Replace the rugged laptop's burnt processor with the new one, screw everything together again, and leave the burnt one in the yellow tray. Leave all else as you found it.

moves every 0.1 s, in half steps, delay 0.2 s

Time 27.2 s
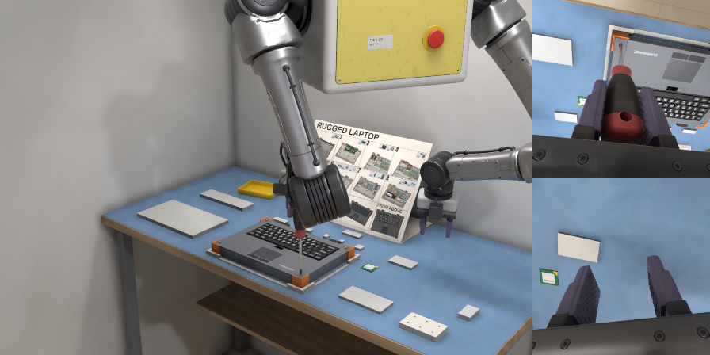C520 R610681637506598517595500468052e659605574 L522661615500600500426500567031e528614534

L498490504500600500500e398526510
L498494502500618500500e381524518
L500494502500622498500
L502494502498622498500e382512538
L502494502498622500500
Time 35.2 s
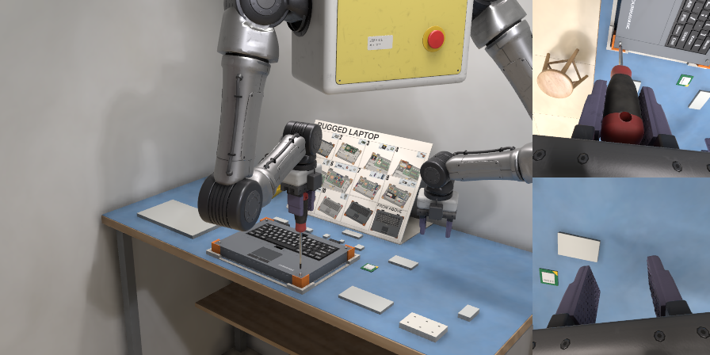C520 R610681637506598517595500468052e659605574 L523657616499600500573500568031e486621544

L500500500500624500500
L500500500498622500500
L500500498498622498500
L500500500498622498500
L500500498500622500500
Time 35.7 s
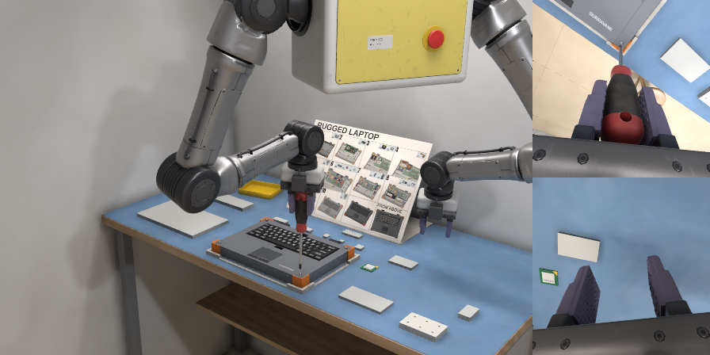C520 R610681637506598517595500468052e659605574 L523657616499600500593501463031e464617560

L500500498500622500500
L500498498498622500500
L498498500498622500500
L498498500498622500500
L498500500498620500500
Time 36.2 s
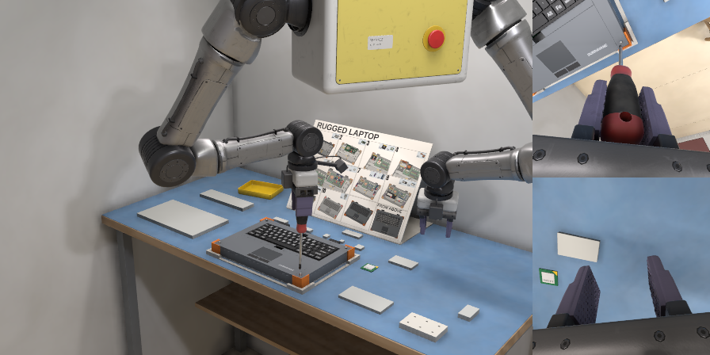C520 R610681637506598517595500468052e659605574 L523657615499600500506500400031e451609578

L498500500498620498500
L498500500498620498500
L498498500500622500500
L500498502500622500500
L500502502498622500500
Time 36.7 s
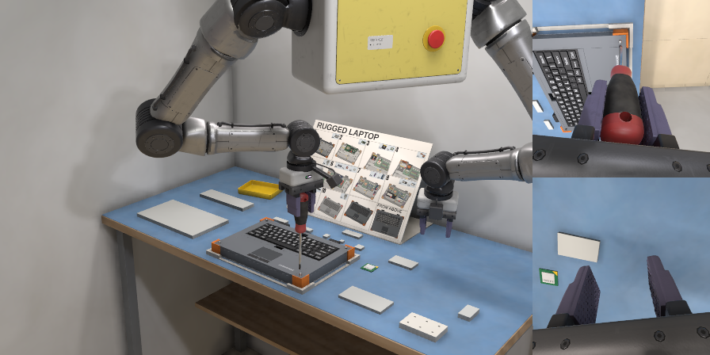C520 R610681637506598517595500468052e659605574 L523657615500600500413500451031e444599596

L498506502498620500500
L498506502500622500500
L498504502500614500500
L498502502498572500500
L500500500
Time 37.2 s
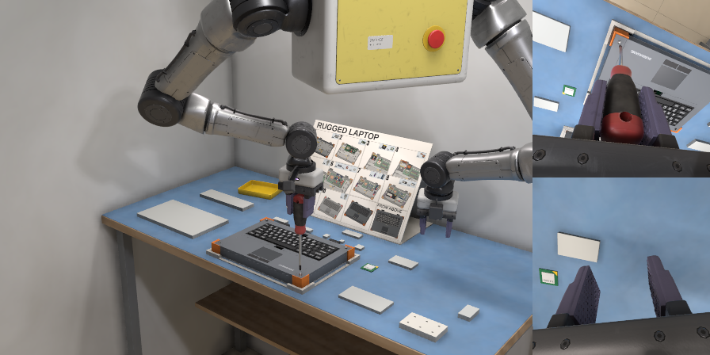C520 R610681637506598517595500468052e659605574 L522658615500600500418499557031e445586615

hold
hold
L500508500
L500516500
L500514500500490500500
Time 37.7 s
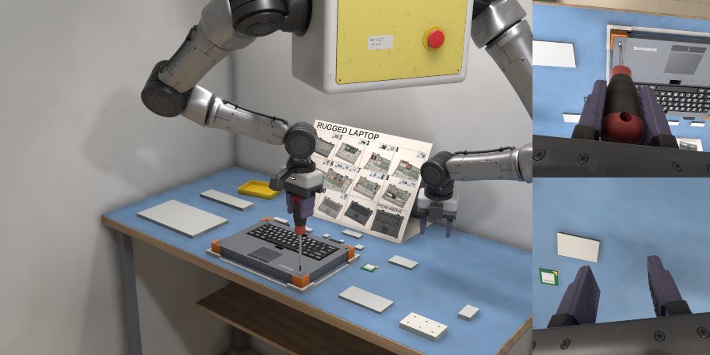C520 R610681637506598517595500468052e659605574 L522659615500600500432500573031e447582621

L500506500500474500500
L500502500502438500500
L502502500502400502500
L502502502502380502500
L500502502502378500500
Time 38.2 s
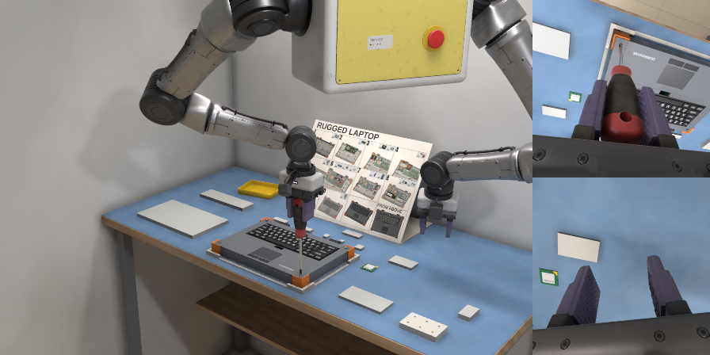C520 R610681637506598517595500468052e659605574 L523661615500600499412500547031e446586616

L498502502502378500500
L498502502502378500500
L500502502502378502500
L500502502502376502500
L498502502502376502500
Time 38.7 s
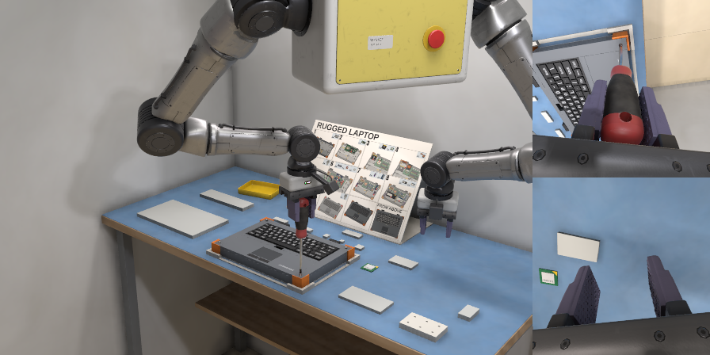C520 R610681637506598517595500468052e659605574 L523661615500600499419499442031e445598597

L498502502502378502500
L498502502502378502500
L498502502502378502500
L496502502502376502500
L496502502500378502500
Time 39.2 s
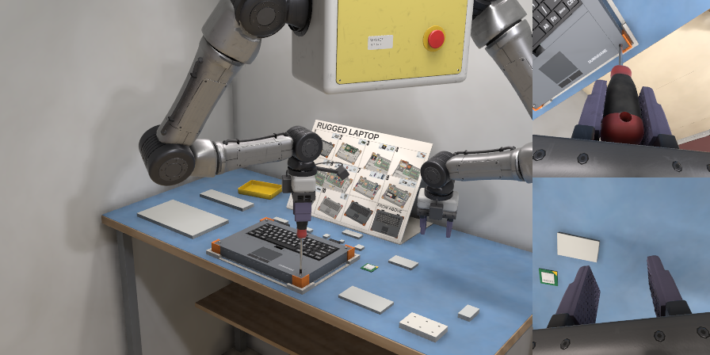C520 R610681637506598517595500468052e659605574 L524661615500600500517499401031e450608579

L496502502500376502500
L498502500500376502500
L498502500500376502500e559522436
L496502500500378502500
L496502500500378500500
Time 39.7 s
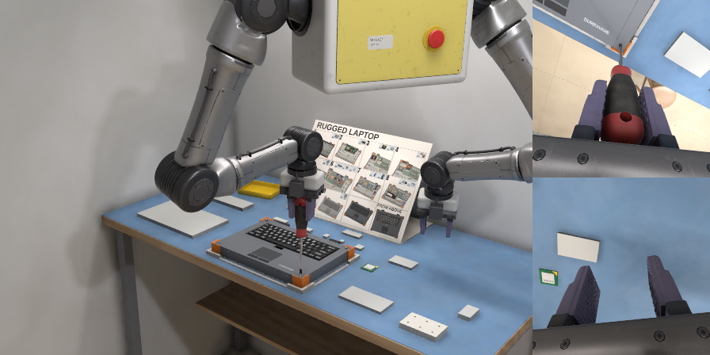C520 R610681637506598517595500468052e659605574 L523661616500600500596500473031e463616561

L498502498500376502500
L498502498500376502500
L498502498500378500500e598506446
L498502498500378500500
L500502498500376500500e610494459
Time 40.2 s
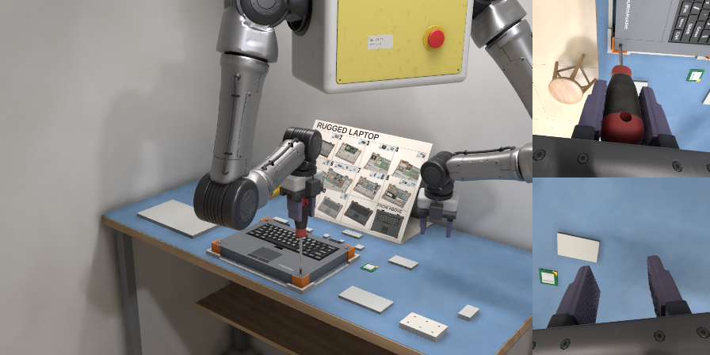C520 R610681637506598517595500468052e659605574 L523661616500600500566500575031e484620544

L500502498500378500500
L500502498500378500500
L500502498500378500500e623476485
L500504498500386500500e600476494
L498504498500428498500
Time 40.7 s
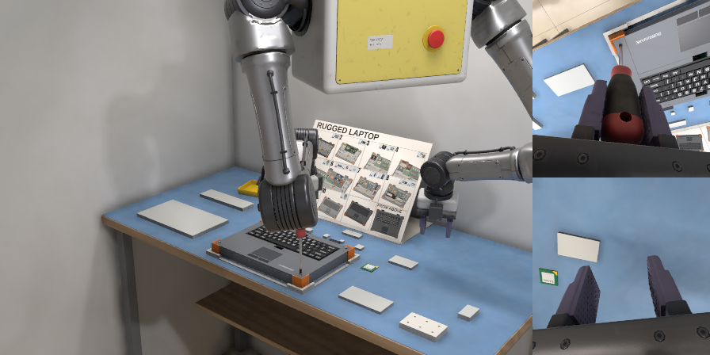C520 R610681637506598517595500468052e659605574 L523661615499600500461500592031e513618534

L500504500500472498500e516494500
L500504500
hold
L500502500500502500500
L500494500500510500500
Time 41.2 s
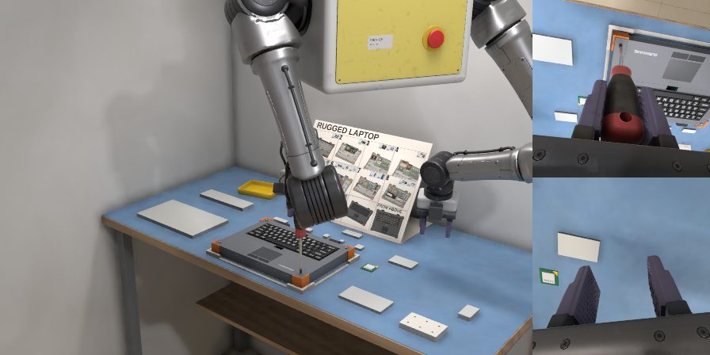C520 R610681637506598517595500468052e659605574 L522661615500600500425500566031e527615534

L498486500500524500500
L498484502500560500500
L500490504500598500500e398526510
L498494502500618500500e375526519
L498494502498624498500
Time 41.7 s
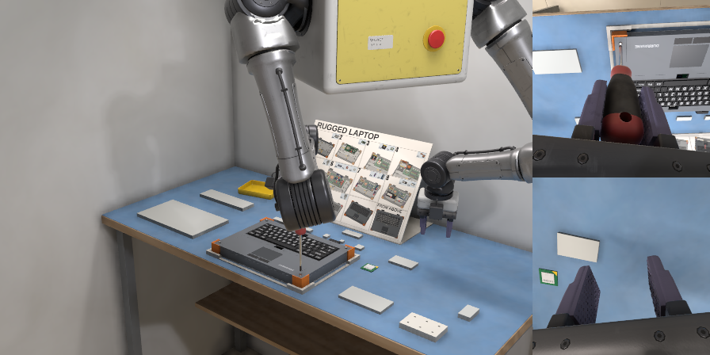C520 R610681637506598517595500468052e659605574 L523658615499600500450500586031e521616534

L502494502498622498500e384512538
L502496502498622498500
L500498502500622498500
L502498502500622498500
L502498502500622500500e405488564
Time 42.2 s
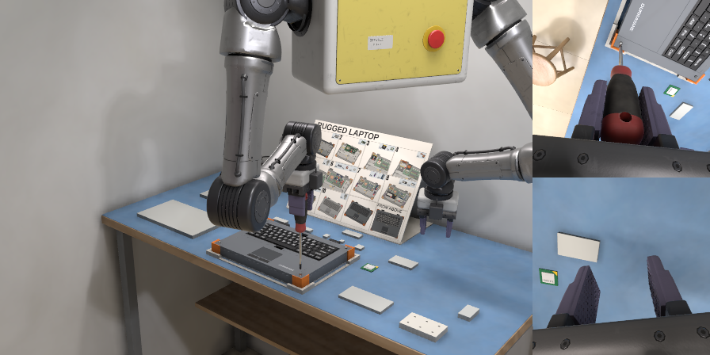C520 R610681637506598517595500468052e659605574 L523657616499600500556501583031e490621542

L502500500498622500500
L502500500498622498500
L502500500498622498500
L502498500500622500500
L500498500498622500500
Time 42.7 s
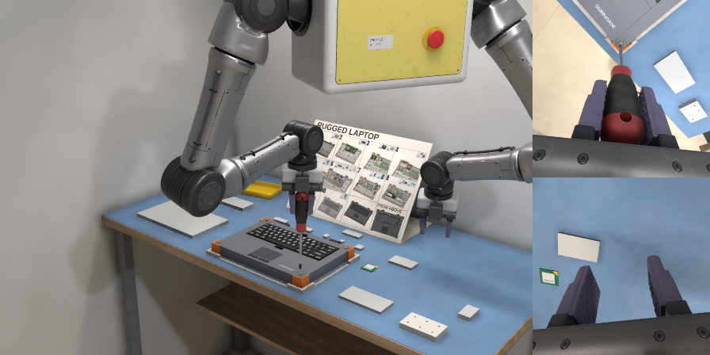C520 R610681637506598517595500468052e659605574 L523657616500600500599500485031e466618558

L502500498498622498500
L500500498498622498500
L500500498500622500500
L498498500500622500500
L498498500498620500500
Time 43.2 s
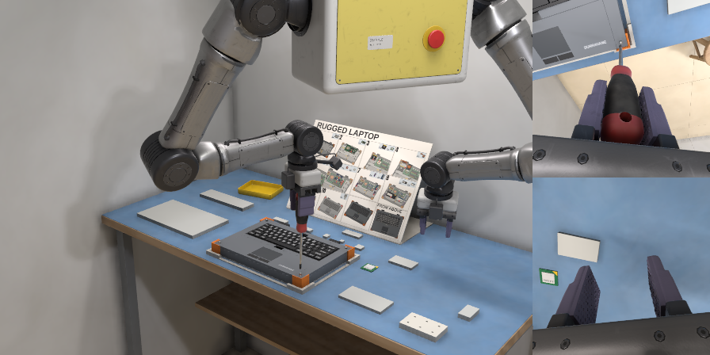C520 R610681637506598517595500468052e659605574 L523657615500600500528500404031e452610575

L498498500498620500500
L500500500498620500500e481458573
L500500500498622500500
L498500500498622500500
L498500500498622498500
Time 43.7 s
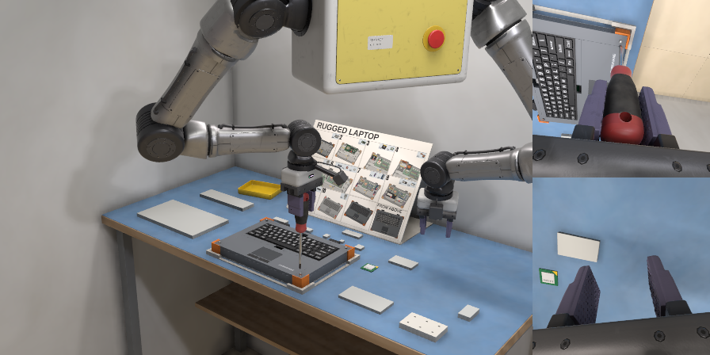C520 R610681637506598517595500468052e659605574 L523657615499600500426499433031e445600594

L498502502500622498500
L498504502500622500500
L498506502498622500500
L500504502498612500500
L500502502500570500500
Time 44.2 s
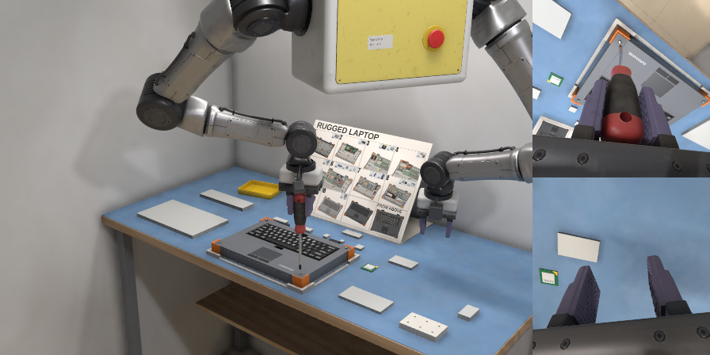C520 R610681637506598517595500468052e659605574 L522658615500600500408500538031e444588612

L500500500500526500500
hold
hold
L500508500
L500516500
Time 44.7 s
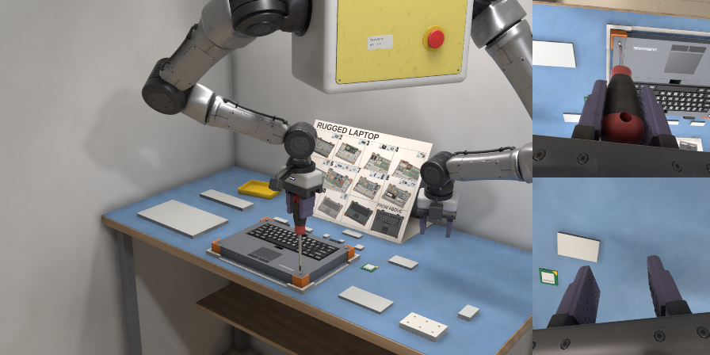C520 R610681637506598517595500468052e659605574 L522659615500600500432500573031e447581622

L500514500500490500500
L500508500500474500500
L502508500502440500500
L502508500502406500500
L502508500502388498500
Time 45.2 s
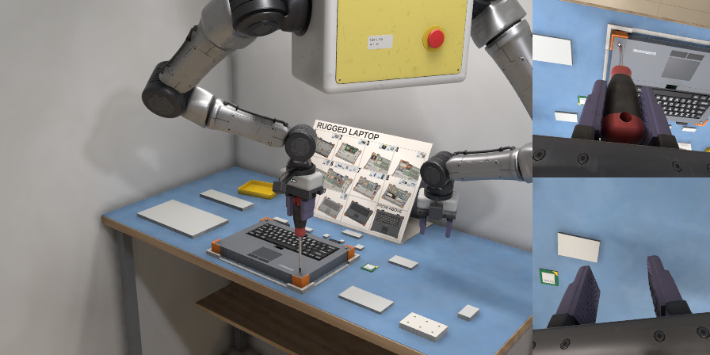C520 R610681637506598517595500468052e659605574 L522660615499600499423500563031e447583620

L500508500502384500500
L500504502502384500500
L500504502502384500500
L498504502504384500500
L500504502502384502500
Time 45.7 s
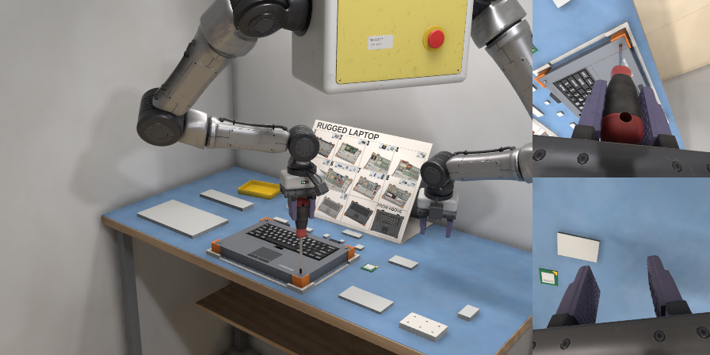C520 R610681637506598517595500468052e659605574 L523660615500600499405500468031e445595604

L498504502502384502500
L498502502502384502500
L498502502502386502500
L498502502502386502500
L498502502502386502500
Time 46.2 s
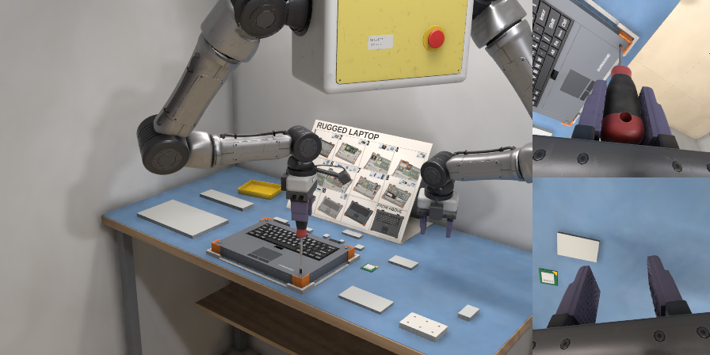C520 R610681637506598517595500468052e659605574 L523661615500600499481499402031e447605586

L498502502502384502500
L498502502500384502500
L496502500500386502500
L496502500502386502500
L498502500502384502500
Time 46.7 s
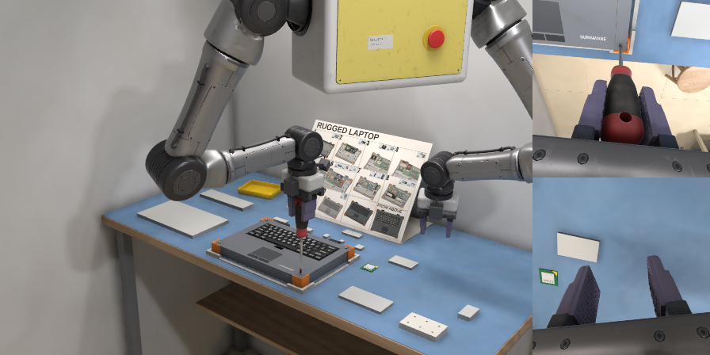C520 R610681637506598517595500468052e659605574 L523661616500600499576499435031e456613569

L498502500500384502500
L496502500500386500500
L496502500500386500500e570514443
L498502498500384500500
L500502498500384502500
